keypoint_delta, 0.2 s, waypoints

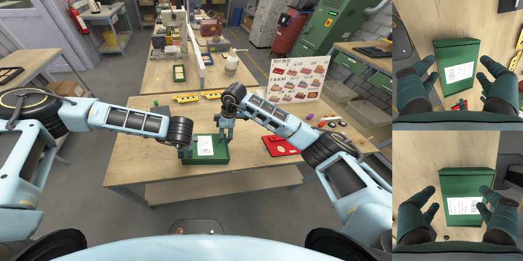R 125 493 374, 0 100 4, -1 4 -100, 77, tips 19 -47 131, 19 46 131, -19 46 132, -19 -46 131. L -42 481 304, 1 92 40, 1 -40 92, 78, tips 19 48 131, 19 -47 131, -19 -47 131, -19 47 131. Base. Head 0 52. Camera 1494, 0 79 62, 100 0 0

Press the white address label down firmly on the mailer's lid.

R544483471502495513502503505t500499500i500503500m500503500r500498500 L444480510499518484498501468t500501500i500498500m500498500r500502500 B500500500 E500500
